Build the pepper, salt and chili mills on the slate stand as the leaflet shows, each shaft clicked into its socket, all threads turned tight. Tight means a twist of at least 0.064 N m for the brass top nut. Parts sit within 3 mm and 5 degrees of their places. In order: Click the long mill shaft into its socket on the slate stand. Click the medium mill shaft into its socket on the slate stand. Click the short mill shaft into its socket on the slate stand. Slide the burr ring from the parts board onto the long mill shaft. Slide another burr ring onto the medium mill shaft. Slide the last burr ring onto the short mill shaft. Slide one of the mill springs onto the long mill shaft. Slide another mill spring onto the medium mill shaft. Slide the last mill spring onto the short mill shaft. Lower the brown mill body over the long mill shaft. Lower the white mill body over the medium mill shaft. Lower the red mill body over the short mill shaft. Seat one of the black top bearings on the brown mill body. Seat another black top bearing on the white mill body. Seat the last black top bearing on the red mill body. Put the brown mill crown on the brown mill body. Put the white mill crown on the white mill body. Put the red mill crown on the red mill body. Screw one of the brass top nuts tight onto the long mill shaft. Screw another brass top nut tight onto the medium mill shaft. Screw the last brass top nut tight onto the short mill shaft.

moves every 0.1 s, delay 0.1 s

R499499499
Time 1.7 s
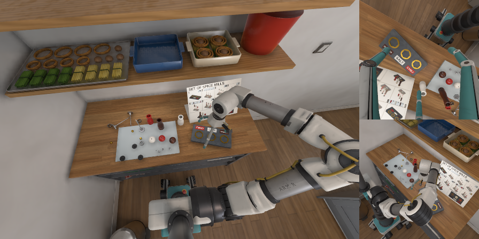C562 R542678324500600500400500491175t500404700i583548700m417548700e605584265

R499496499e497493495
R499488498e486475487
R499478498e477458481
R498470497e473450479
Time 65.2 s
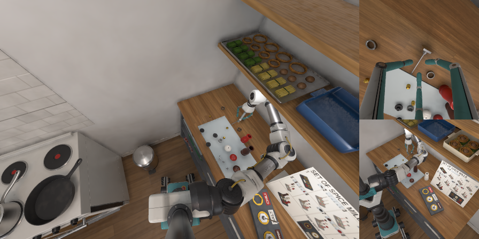C562 R623737380500600500542500409040t500473700i523513699m478513700e627668291

hold
R500508499
R500518499500499500500
R500527498
R500528498
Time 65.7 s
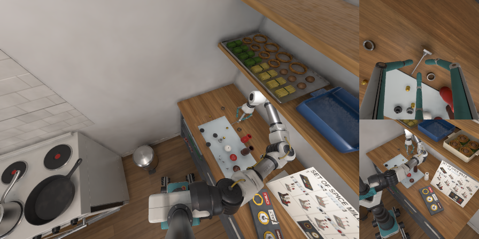C562 R623741381500600500542500409040t500473700i523513699m478513700e626669291

R499523499
R499517499
R499509499
hold
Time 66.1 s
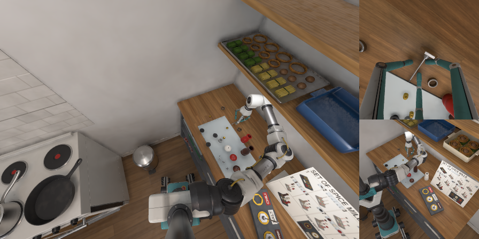C562 R623749381500600500542500409040t500473700i523513699m478513700e626672291

hold
hold
hold
Rt500513501m513492501
hold
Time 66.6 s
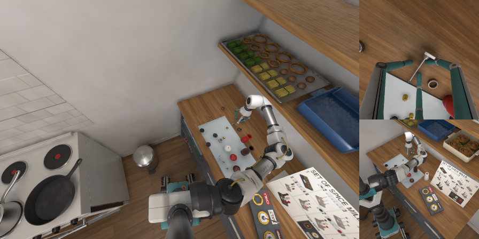C562 R623749380500600500542500409039t500474700i523513699m478513700e626672291

Rt500514500m514492500
Rt500511499m515491498
Rt500507499m516491497
hold
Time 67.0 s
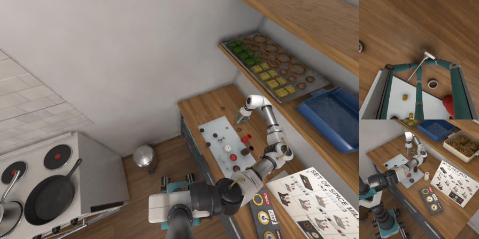C562 R623749380500600500542500409013t500492700i523513699m497503700e626672291

Rt500504498m505496497
Rt500502499m496500499
Rm494502500
Rt500501500m494501501
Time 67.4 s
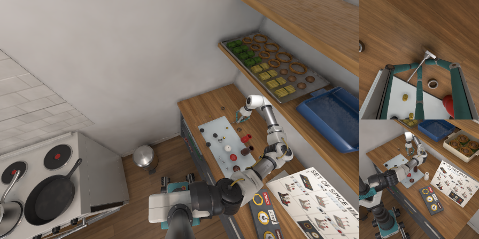C562 R623749380500600500542500409011t500493699i523513699m500502699e626672291

hold
hold
R500493500m499500500
R502488501501499500500
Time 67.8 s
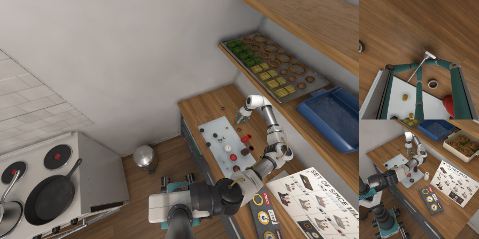C562 R623749380500600500542500409014t500493700i523513699m495503700e626672291

R503485502501493500500
R504485501500486500500
R505485501500480500500t500502500
R505485502500478500500t500502499
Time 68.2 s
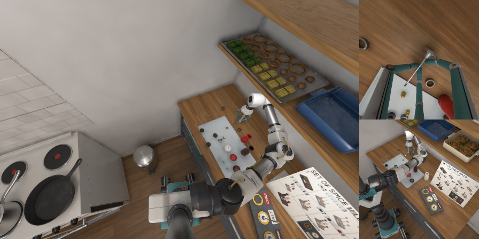C562 R624745381500600500551500414014t500493700i523513699m495504700e626671291

R506486503500478500500t500503499
R507487503500478500500t500502499
R507488504500478500500t500501500
R508489504500479499500t500499500
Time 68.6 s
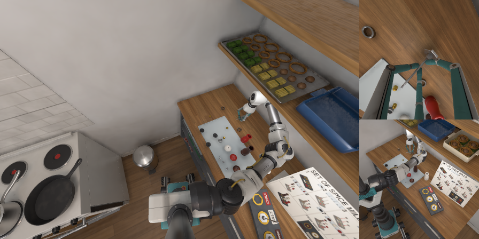C562 R627741383499600500571500430013t500494699i523514699m495504700e625670292

R510490504500485499500
R511492504
R512494504
R512495505
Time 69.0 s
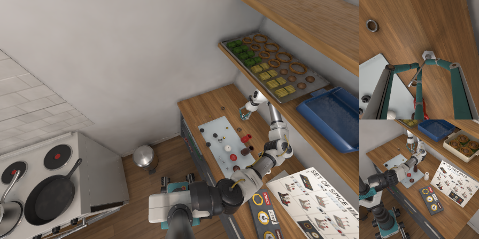C562 R630739384500600500582500442014t500493699i523514699m494504700e624668294

R512497505
R511499505
R508500503
hold
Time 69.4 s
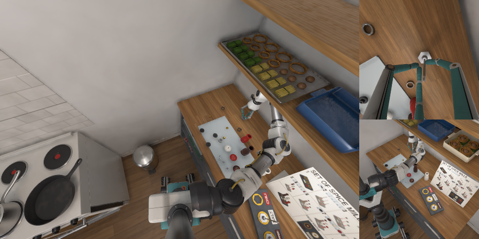C562 R635738386500600500582500443014t500493699i523514699m494504700e623668297

hold
hold
Rt500492500i490494500m493503500
Rt500486500i495497500m488506500
Rt500484500i501500500m485508500
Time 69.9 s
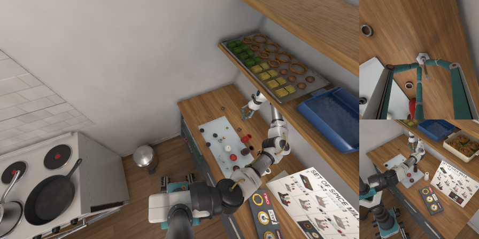C562 R636738387500600500582500443015t500491699i521513699m493504700e622668297

hold
Rt500495500i504502500
Ri501501500
hold
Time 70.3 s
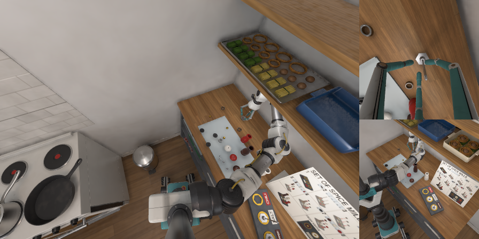C562 R636738387500600500582500443036t500475699i522512699m479512700e622668297

hold
R502500500t500501500i499499500m502499500
R506503502t500509498i489493497m512493497
R508506504t500502500i498499500m502499500
R507509504t500506499i493496498m507496498
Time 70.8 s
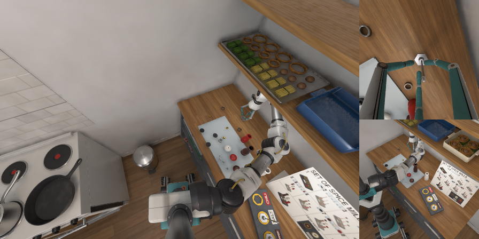C562 R637739388500600500582500443025t500480698i516509698m485509698e622668298

R504512502t500498501i503502501m496503501
R502515500i502501501m497502501
R500516499
R499514499
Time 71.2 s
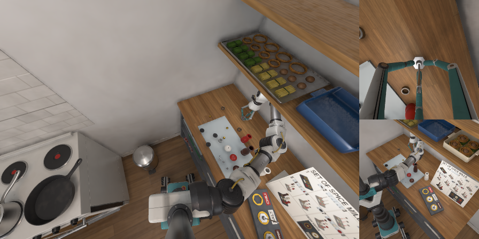C562 R639743389500600500582500443028t500479699i518510699m483510699e620669300

R498508499
R498503498
hold
hold
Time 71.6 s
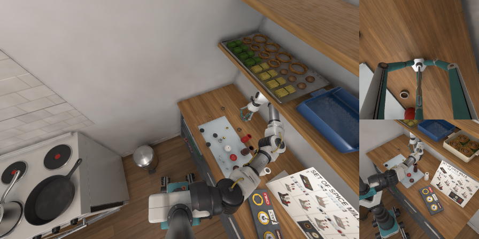C562 R639747389500600500582500443030t500478699i518511699m482511700e619671300

hold
Rt500502500i498499500m502498500
Rt500505500i496498500m504497500
Rm504497500
Rt500505500i496498500m505498500
Rt500504500i496498500m505498500
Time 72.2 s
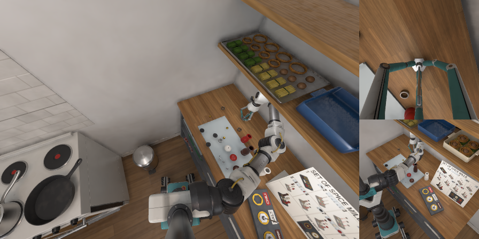C562 R639747389500600500582500443022t500483699i515509699m485508700e620671300

Rt500504500i496498500m505498500
Rt500505500i496498500m501500500
Rt500502499i497498499m504497498
Rt500508497i489494496m512493495
Rt500511495i485491493m516490493
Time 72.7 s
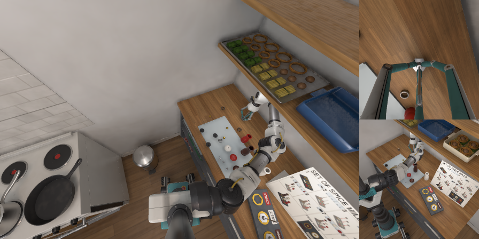C562 R639747389500600500582500443015t500487700i512507700m488507700e620671300

Rt500511496m515491494
Ri487492494
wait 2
R499489498
R498480498
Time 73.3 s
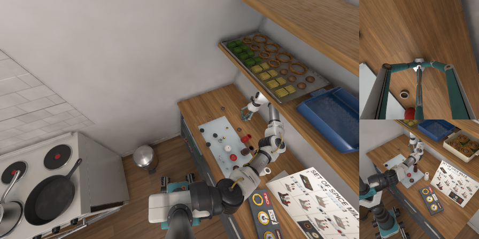C562 R639747389500600500582500443012t500488699i511506699m490506699e620671300

R494475494
R487477489
R476481479t500512496i485491493m516490493
R465484469t500513495i483490492m518489492
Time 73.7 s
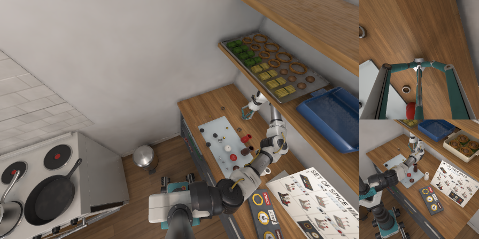C562 R638742388500600500582500443012t500488699i511506699m490506699e621669298

R456486461t500515495i481488492m520488491
R452487456500501501500
R451488454
R451489453
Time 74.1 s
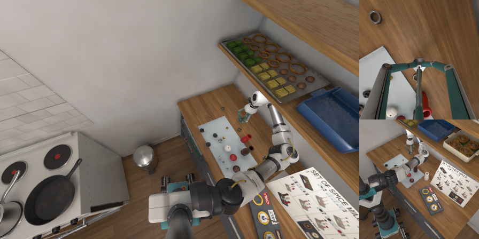C562 R627737378501600501582500443011t500488698i510506699m490506699e629667286

R451489453
R451490453
R451491454
R450492454499501501500
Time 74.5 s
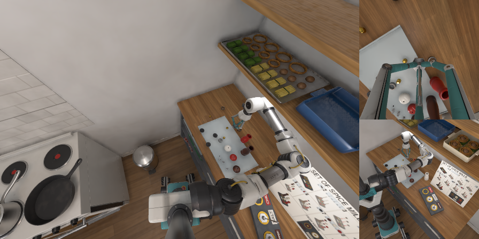C562 R608734361501600501581500442011t500488699i510506699m490506699e634664275

R449493455
R449493455
R454493452
R460493448
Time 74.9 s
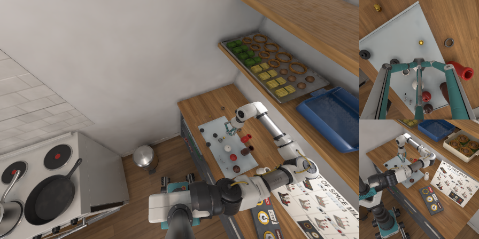C562 R592732347500600501581500441011t500488699i510506699m490506699e637661269

R471492445
R481491445
R491492453
R496493464
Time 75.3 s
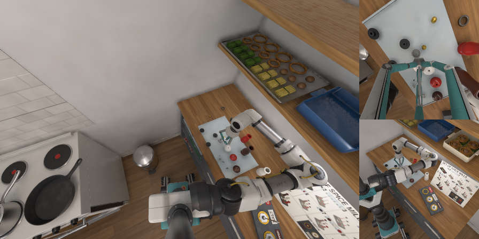C562 R581730329500600501581500441011t500488699i510506699m490506699e639656262

R498495479
R499497491
hold
hold
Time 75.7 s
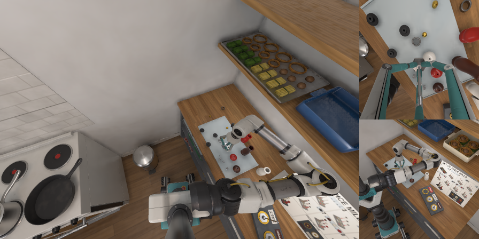C561 R580728320500600500581500441011t500488699i510506699m490506699e640651255

hold
hold
B501501497
Ri480489491 B502504487
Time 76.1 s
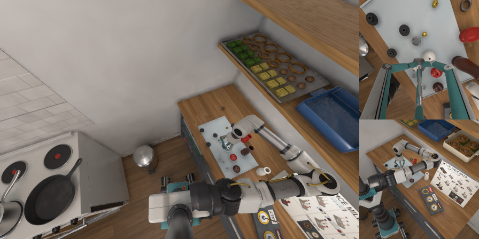C561 R580728320500600500581500441011t500488699i510506699m490506699e640652255

B504509472
B506514457
B508517444
B510520435
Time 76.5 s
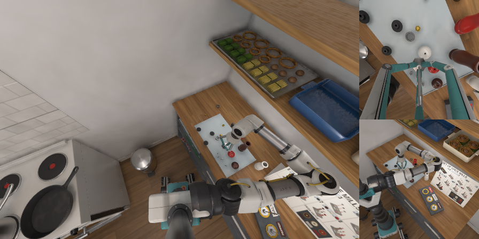C562 R579728320500600500581500441011t500488698i510507699m490506699e639652258

B511522428
B512523424
B511522423
R499499499500501500500 B511521427
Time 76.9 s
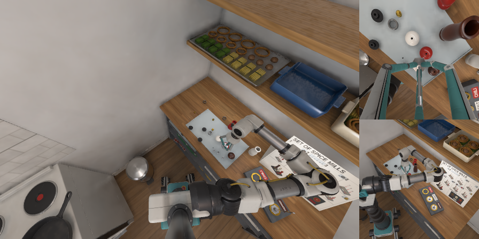C561 R579728320500600500581500441011t500488698i510507699m490506699e640652259

R500499499 B510520434
B509517443
B506514455
B504509469
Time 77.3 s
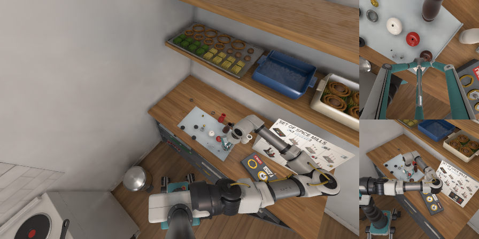C561 R580728320500600500580500441011t500488698i510507699m490506699e641651257

B502505484
B502502489
B505503479
B509506461
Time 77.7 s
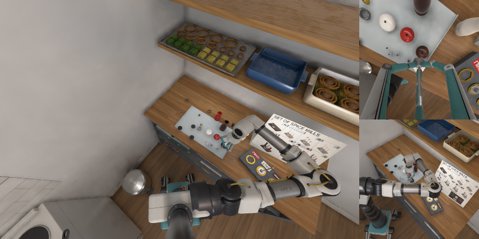C562 R581728320500600500580500441011t500488698i510507699m490506699e641651255

B512510445
B514511438
B514511438
B512509446
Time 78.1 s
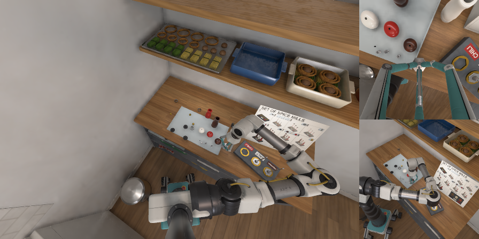C562 R579728320499600500580500441011t500488698i510507699m490506699e639652255

B508506461
B504502480
hold
hold
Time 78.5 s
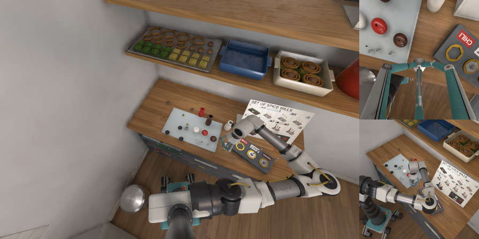C561 R581728320500600500580500441011t500488698i510507699m490506699e641651255

hold
hold
hold
R510499500500501500500
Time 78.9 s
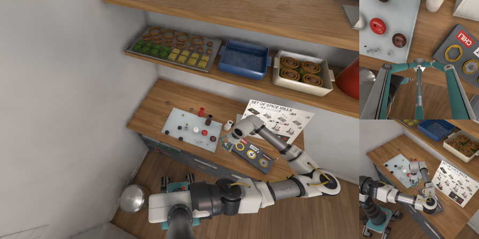C561 R580728320500600500580500441011t500488698i510507699m490506699e640651255

R525500501500502500500
R543501503500504500500t500514495i481487491m520487491
R554501503500505499500
R559502505500505499500
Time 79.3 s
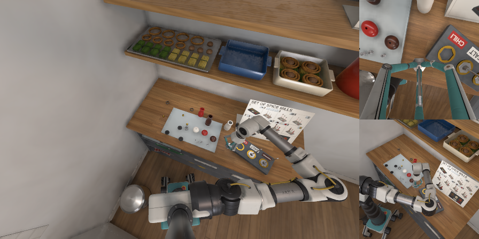C562 R587729321499600500579500439011t500488698i510506699m490506699e640648250

R558503505500505499500
R548504503501504499500
R536503502501503499500
R520503501
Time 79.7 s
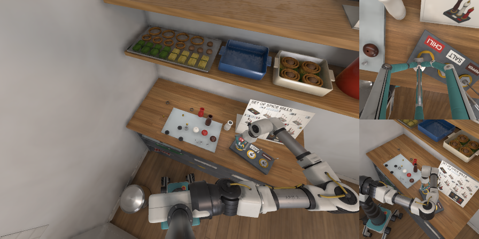C561 R606730323500600499575500434011t500488699i511506699m490506699e640642242

R508503500
R501504500
R499503499
R498502499
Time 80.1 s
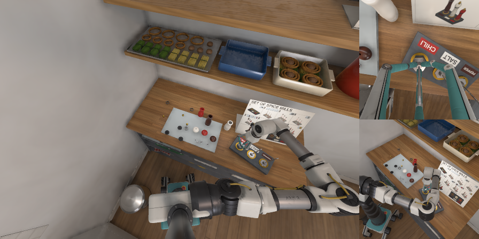C561 R612732323501600500575500433011t500488699i511506699m490506699e639640240

R499502499
Ri480489491m519487491
R499500499
hold
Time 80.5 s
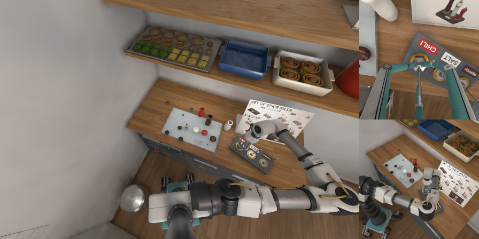C561 R612734323501600500575500433011t500488698i510506699m490506699e639641241

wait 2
R499506499500501500500
R500513499499503501500
R500515499499504501500
R499511499500504500500
